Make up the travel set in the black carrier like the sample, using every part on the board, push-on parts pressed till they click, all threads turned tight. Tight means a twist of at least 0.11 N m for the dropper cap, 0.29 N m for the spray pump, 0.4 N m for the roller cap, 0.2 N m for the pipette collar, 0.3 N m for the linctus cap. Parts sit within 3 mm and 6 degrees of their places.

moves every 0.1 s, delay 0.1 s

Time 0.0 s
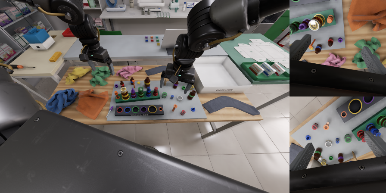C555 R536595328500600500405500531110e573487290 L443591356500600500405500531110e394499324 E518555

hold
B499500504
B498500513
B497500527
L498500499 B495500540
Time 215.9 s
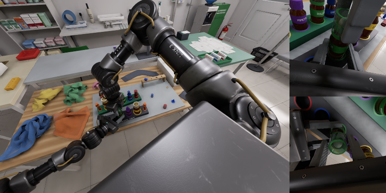C551 R459634329500600500517500598043e502525352 L461645331549531581586500448037e381610232 E464551

R500499500500446500500
R500500500500446500500
R501500500501445500500e501502501
R500500499501449500500
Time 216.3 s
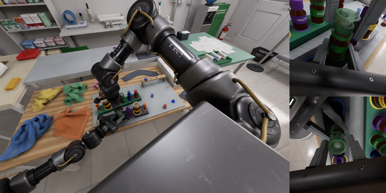C551 R460634329500600500437500577043e501524351 L461645331549531581586500448037e381610232 E464551

R500500500500467500500
R500500500500487500500
hold
hold
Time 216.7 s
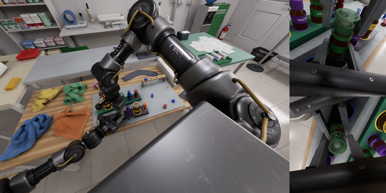C551 R460634329500600501417499555043e501524351 L461645331549531581586500448037e381610232 E464551

hold
R500500500500500500482
hold
hold
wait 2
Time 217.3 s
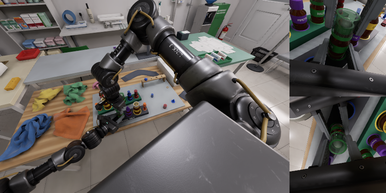C551 R460634329500600501417499555035e501524351 L461645331549531581586500448037e381610232 E464551

hold
R500500500500512500500
R500500500500533500500
R500500500500550500500
R500500500500556500500
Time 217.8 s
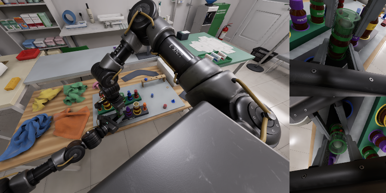C551 R460634329500600501437500577035e502526352 L461645331549531581586500448037e381610232 E464551

R500500500500556501500e504508505
R500500500500557501500
R500500500500556501500
R500500500500557501500
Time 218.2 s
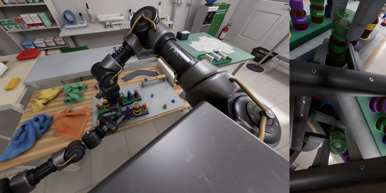C551 R460634329500600501501499600035e503529354 L461645331549531581586500448037e381610232 E464551

R500500500500557501500e504508504
R500500500500558501500
R500500500500556501500
R499500500500556501500
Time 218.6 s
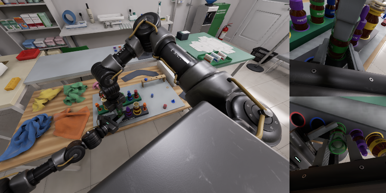C551 R460634329500600500573500568035e505533356 L461645331549531581586501448037e381610232 E464551

R499500500500556500500e503507503
R500500500500556500500
R500500500501556501500
R500500500501557501500
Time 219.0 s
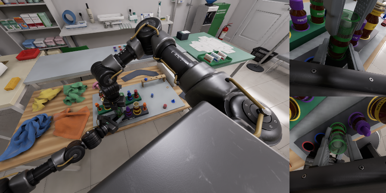C551 R460634329500600499599499485035e506538357 L461645331549531582586500448037e381610232 E464551

R500500500501557500500e501507502
R500500500501557500500e498500499
R500500500501553500500e499494499
R500500500501546500500
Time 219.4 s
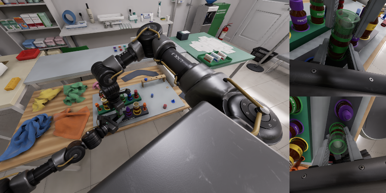C551 R460634329500600500558500419035e507539358 L461645331549530582586500448037e381610232 E464551

R500500500501538500500
R499500501501530500500e499502500
R500500501501524500500
R500500500501519500500
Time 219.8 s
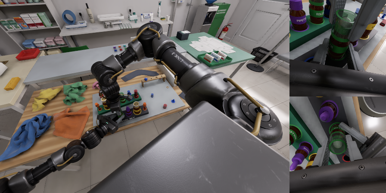C551 R460634329500600500518500402035e507540358 L461645331551530581585500447037e380609232 E464551

R500500500501513500500
R500500501500507501500
R500500501500504501500
hold
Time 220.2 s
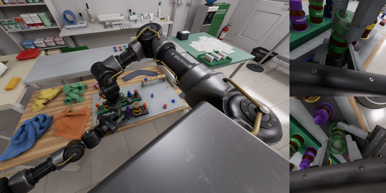C551 R460634329500600500501500400035e507540358 L461645331551531580584500446037e380609232 E464551

hold
R499500500501502500512 L500500500500498500510
hold
L500500500
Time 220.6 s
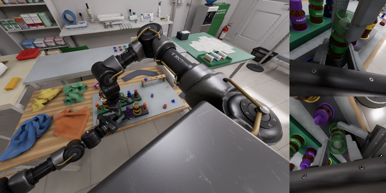C551 R460634329500600500501500400038e507540358 L461645331551531580585500447039e380609232 E464551

L500500500500498500500
R500498500500501500500
R500487502e502485499
R498476505500501500504e501471496
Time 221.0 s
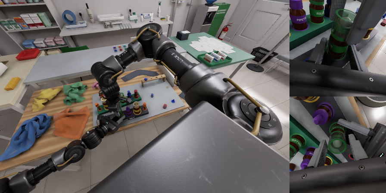C551 R459633329500600500499500400047e507538358 L461645331549531581585500448047e381610232 E464551

R494473513501506501500e503470496
R488477523502513501500e504479498 L499499498
R481486538502521502500 L495497492
R475494550503527503500 L489494485500500500496
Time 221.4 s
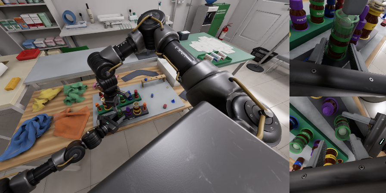C551 R456624336499600502487502401051e508530357 L460645330549531581586500448047e380609231 E464551

R472499556503530504500 L484492479
R470500557504530504500 L481492477
R470500558504531505500e484509493 L477493477
R470501558504531506500e479511490 L473494478
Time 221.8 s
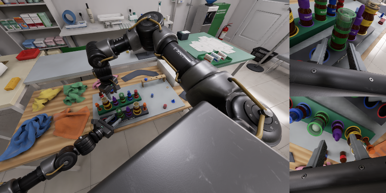C551 R444623359496600507447504415051e503534355 L454642321549531581586500448043e373606221 E464551

R472502556503530506500e475514487 L470495479
R475506551503528506500 L471495479
R480514538502520505500 L475495482
R486523525502512503500 L480496486
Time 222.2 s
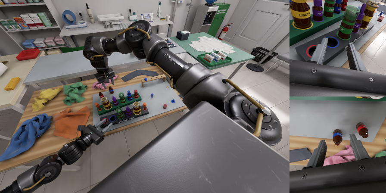C551 R434624380492599513418501443051e493541349 L442640313549531581586500448043e367600210 E464551

R492527515 L488498492
R496525507
R499516502
R500507500
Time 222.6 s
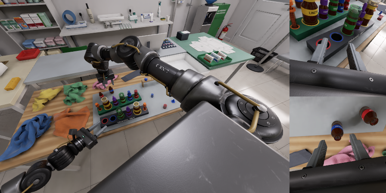C551 R431634386491599515414500449051e488550345 L438639310549531581586500448043e365598207 E464551

hold
hold
hold
R499508502
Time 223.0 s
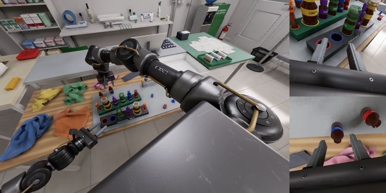C551 R430635386491598515414500449051e488550345 L438639310549531581586500448043e365598207 E464551

R499517503500501500500
R499523503
R498523504
R498522504
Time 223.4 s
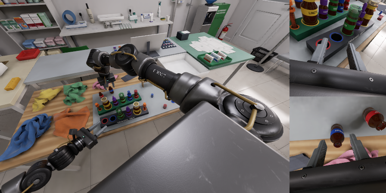C551 R430642387492599515414500450051e484557341 L438639310549531581586500448043e365598207 E464551

R498519503500500501500
R499511502
hold
hold
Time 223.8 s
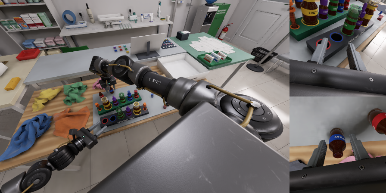C551 R429648388491598515414499450051e482563338 L438639310549531581586500448043e365598207 E464551

R500500500500500500475
hold
hold
hold
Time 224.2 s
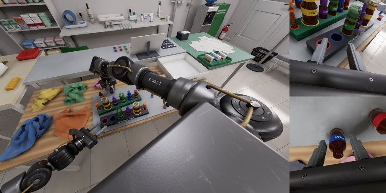C551 R429648388491598515414499450039e481563338 L438639310549531581586500448043e365598207 E464551

hold
hold
R500500500500500500492
hold
hold
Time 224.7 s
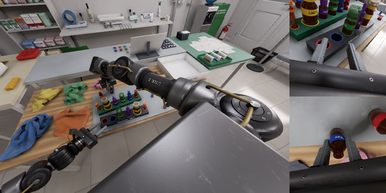C551 R429648388491598515414499450032e481563338 L438639310549531581586500448043e365598207 E464551

R500487500e505487507
R500472500e508474513
R501454500e510463516
R501445499e511458511
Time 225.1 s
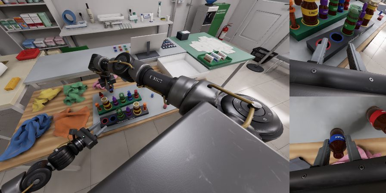C551 R429641388491598515414499450032e484555342 L438639310549531581586500448043e365598207 E464551

R502442497
R503449491
R505463481499494499500
R508476470499487499500
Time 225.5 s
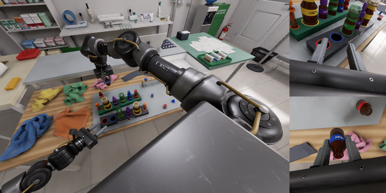C551 R430619386490598515414499449032e490538347 L438639310549531581586500448043e365598207 E464551

R512489456499481499500
R515496445499478499500e532483518
R516500438499476500500e527486514
R516500436499475500500
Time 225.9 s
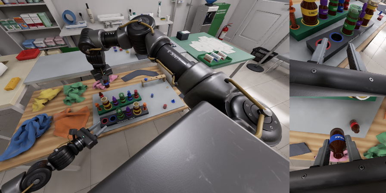C551 R434615370489599512428500431032e500532353 L438639310549531581586500448043e365598207 E464551

R516501436499475500500
R516501438499476500500
R515502439499476500500
R514505443499477500500e497498498
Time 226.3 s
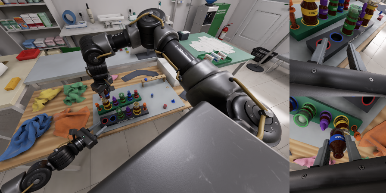C551 R441615345485598508456500410032e507530356 L438639310549531581586500448043e365598207 E464551

R511513455500482500500
R508522469500488500500
R504529484 L500500500
R501533493
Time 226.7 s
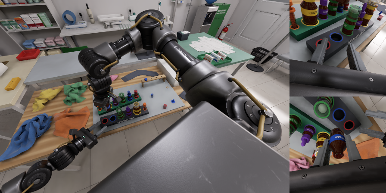C551 R446620327483598504480501402032e505531356 L438639310549531581586500448043e365598207 E464551

R500534498
R501534499
R500530500
R500525500e498517500
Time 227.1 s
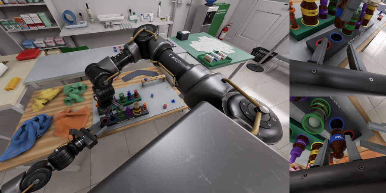C551 R446635324483598503481500402032e502545356 L438639310549531581586500448043e365598207 E464551

R500515500e499508500
hold
R501500500
hold
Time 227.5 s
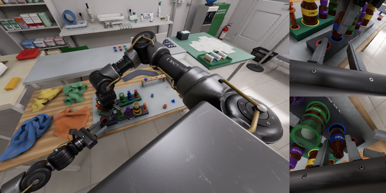C551 R446640324483598503481500402032e502547356 L438639310549531581586500448043e365598207 E464551

hold
R500501500
R500503500
R500505499
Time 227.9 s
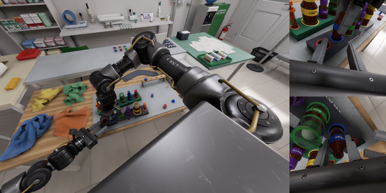C551 R446641324483598503481500402032e502547356 L438639310549531581586500448043e365598207 E464551

R500505500
R500505500
R500506500
R501506499
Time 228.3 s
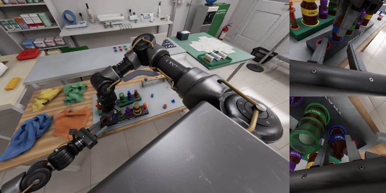C551 R446643324483598503481500402032e502549356 L438639310549531581586500448043e365598207 E464551

R501506499
R500506500
R500506500
R500505500
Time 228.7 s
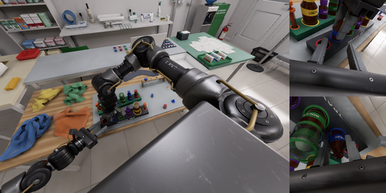C551 R446646324483598503481500402032e501551355 L438639310549531581586500448043e365598207 E464551

R500505500
hold
hold
R500500500
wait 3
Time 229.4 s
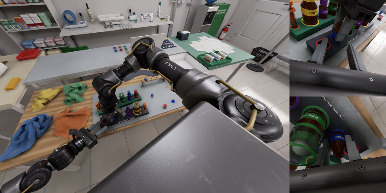C551 R446647324483598503481500402032e501552355 L438639310549531581586500448043e365598207 E464551

hold
hold
R500500500500500500512
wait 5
R501494500
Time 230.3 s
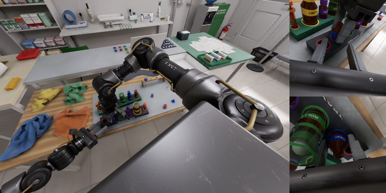C551 R446647324483598503481500402044e501552355 L438639310549531581586500448043e365598207 E464551

R501482500
R500468500
R500454501
R504452505500499500500
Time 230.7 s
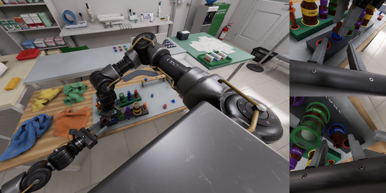C551 R446635324483598503481500402044e503544356 L438639310549531581586500448043e365598207 E464551

R509460513500498499500e516468505
R516475523500496498500e524477509
R523487536500493497500e532487513
R529496545501491497500e538494515
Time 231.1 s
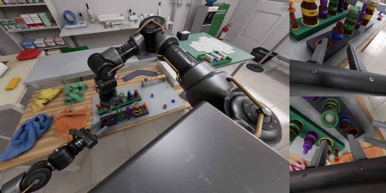C551 R452623334484599503487501401044e513534360 L438639310549531581586500448043e365598207 E464551

R533499550501491497500e540496514
R535500552501491497500e542498513
R534500552501491497500e539498510
R535501552500491496500e534497507
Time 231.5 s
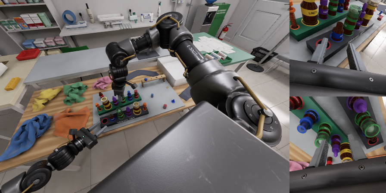C551 R465623354488599502500502400044e529533365 L438639310549531581586500448043e365598207 E464551

R535500553500490496500
R535500553501490497500
R534500551501491497500
R535500552501491497500
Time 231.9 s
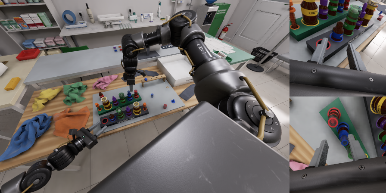C551 R478623373492600501512502401044e539532367 L438639310549531581586500448043e365598207 E464551

R534500553500490496500e511496500
R534501552500490496500
R533500552501490497500
R532501547501491497500
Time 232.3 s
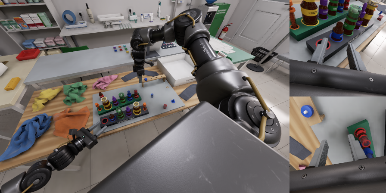C551 R494623398497600500527501404044e545532367 L438639310549531581586500448043e365598207 E464551

R526504539500493497500
R518509528500495498500
R510515516
R504516506
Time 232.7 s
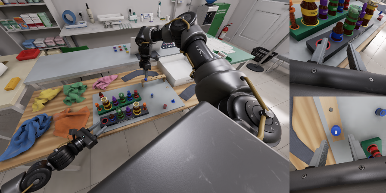C551 R502626410500600499534499406044e542534367 L438639310549531581586500448043e365598207 E464551

R501510502
R500503500
hold
hold
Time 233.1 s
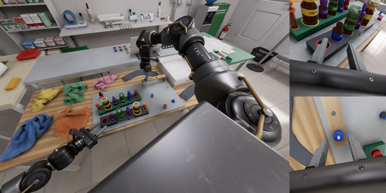C551 R502630411500600500535500406044e541537368 L438639310549531581586500448043e365598207 E464551

hold
hold
R500508499
R501516499500499500500
R501521499
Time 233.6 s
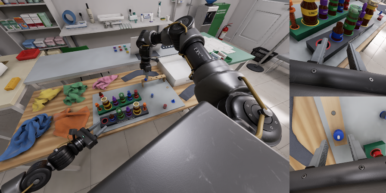C551 R502632411500600500535500406044e541539368 L438639310549531581586500448043e365598207 E464551

R501519499
R501511499
hold
R500500500
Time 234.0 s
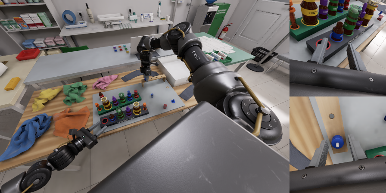C551 R503638410500600500535500406044e541542368 L438639310549531581586500448043e365598207 E464551

R500500500500500500469
Re500505500
R500500500
hold
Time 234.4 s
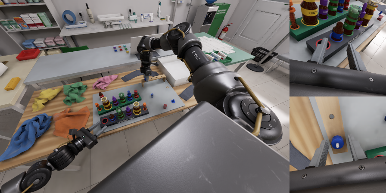C551 R503638410500600500535500406030e541544369 L438639310549531581586500448043e365598207 E464551

hold
hold
hold
hold
R500487500 L505503509
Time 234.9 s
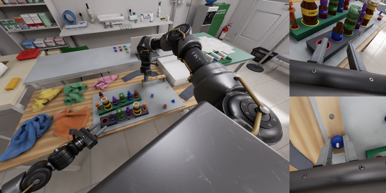C551 R503638410500600500535500406024e541544369 L438639310549531581586500448043e365598207 E464551

R500471500 L511506518
R499455499 L514508522
R498449497500499500500 L514509522
R495456492500492500500 L512508520
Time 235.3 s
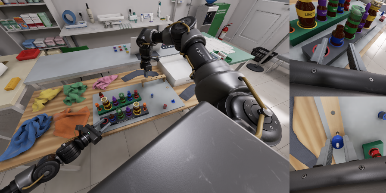C551 R502622410500600500536500407024e544534368 L443642318549531581585500448043e369603215 E464551

R492472487500483499500 L511507518
R487485481500470499500 L510506516
R484492477500460500500 L509506515
R483497473499454500500 L505503509
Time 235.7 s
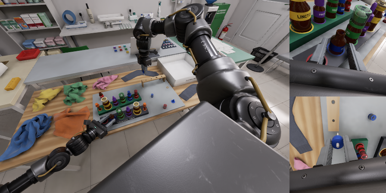C551 R498614404500600500562500422024e544528366 L447645324549531581585500448043e372605221 E464551

R481499471499452500500e493487496 L502501503500500500478
R480500470500453500500e492486495
R479499469500453500500
R480500469499452500500e492496498
